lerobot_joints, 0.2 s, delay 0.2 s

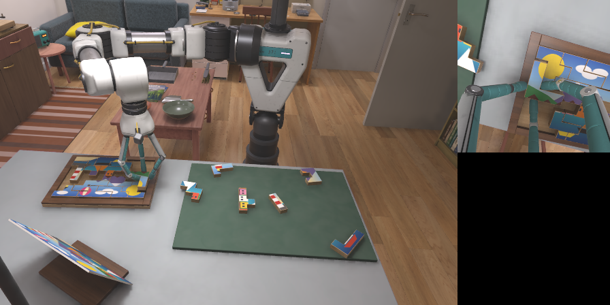R joints 101 68 -91 105 -88 93 -50, 489 -312 45, 0 0 -100, -6 -100 0, 25, tips 0 -19 199, 16 10 199, -17 9 199. Torso joints 275. Base. Camera 1127 24 615, -81 -13 -58, -18 98 4
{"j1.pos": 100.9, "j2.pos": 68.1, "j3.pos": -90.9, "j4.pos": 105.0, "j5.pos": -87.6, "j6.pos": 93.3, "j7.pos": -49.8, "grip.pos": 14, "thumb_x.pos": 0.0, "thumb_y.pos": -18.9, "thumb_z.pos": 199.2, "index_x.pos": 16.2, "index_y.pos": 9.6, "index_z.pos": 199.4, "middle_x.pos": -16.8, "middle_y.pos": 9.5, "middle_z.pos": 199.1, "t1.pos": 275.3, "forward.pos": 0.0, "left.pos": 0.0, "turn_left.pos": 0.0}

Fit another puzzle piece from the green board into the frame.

{"j1.pos": 100.1, "j2.pos": 68.6, "j3.pos": -91.0, "j4.pos": 104.9, "j5.pos": -88.1, "j6.pos": 92.2, "j7.pos": -50.7, "grip.pos": 6, "thumb_x.pos": 0.0, "thumb_y.pos": -16.9, "thumb_z.pos": 198.7, "index_x.pos": 13.4, "index_y.pos": 7.8, "index_z.pos": 198.5, "middle_x.pos": -14.8, "middle_y.pos": 8.6, "middle_z.pos": 198.5, "t1.pos": 275.3, "forward.pos": 0.0, "left.pos": -0.1, "turn_left.pos": 0.0}
